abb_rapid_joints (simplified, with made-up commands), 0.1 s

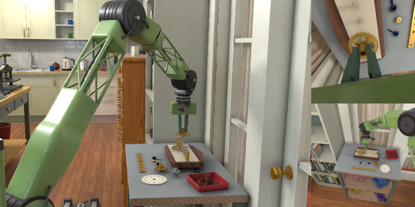R joints -7 33 94 0 54 -43, 864 92 135, 0 0 -100, -76 64 0, 16. Torso joints 535. Base. Camera -353 -889 526, 72 68 -16, 69 -72 1
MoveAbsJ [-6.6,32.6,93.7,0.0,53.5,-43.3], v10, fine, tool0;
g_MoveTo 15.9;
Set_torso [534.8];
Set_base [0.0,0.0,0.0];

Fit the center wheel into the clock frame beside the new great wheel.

MoveAbsJ [-6.6,33.0,94.2,0.0,52.7,-43.3], v60, fine, tool0;
g_MoveTo 8.6;
